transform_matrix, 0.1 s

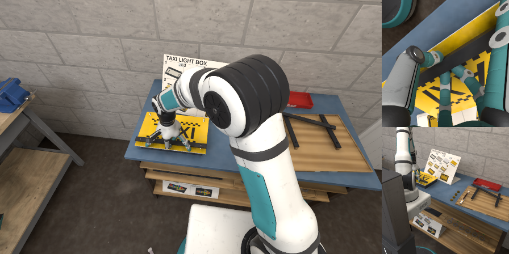R 453 352 79, 0 0 -100, 100 1 0, 19, tips 0 -19 146, 100 -33 140, 11 14 146, -11 14 146, -89 -29 145. Base. Head 8 53. Camera 15 199 796, 59 8 -80, 14 -99 0
matrix: -0.014 1.000 0.005 0.453 1.000 0.014 0.000 0.352 0.000 0.005 -1.000 0.079; gripper: 0.019; thumb: 0.000 -0.019 0.146; index: 0.100 -0.033 0.140; middle: 0.011 0.014 0.146; ring: -0.011 0.014 0.146; little: -0.089 -0.029 0.145
base: 0.000 0.000 0.000
head: 0.140 0.926

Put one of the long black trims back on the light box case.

matrix: -0.014 1.000 0.005 0.453 1.000 0.014 0.000 0.352 0.000 0.005 -1.000 0.074; gripper: 0.004; thumb: 0.000 -0.002 0.137; index: 0.100 -0.032 0.140; middle: 0.009 -0.001 0.139; ring: -0.009 0.000 0.140
head: 0.138 0.926
